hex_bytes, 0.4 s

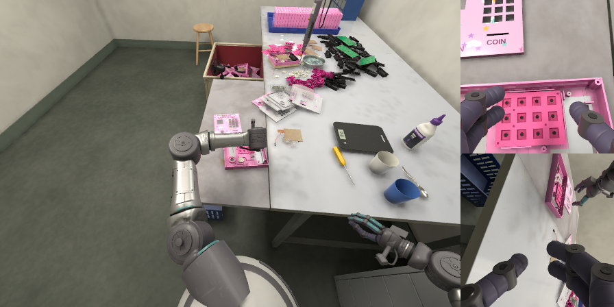R 334 496 149, -59 41 70, -26 -91 31, 12, tips 0 -12 96, 8 12 97, -8 12 97. L 78 543 493, -4 74 67, 99 9 -4, 42, tips 0 27 96, 8 -26 97, -8 -26 97. Camera 611, 0 79 61, 100 0 0

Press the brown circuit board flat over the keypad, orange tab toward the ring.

800800800800800800D99800800800800800800800800800857AEB81D5F68C49641E28008B880280075380280074A802
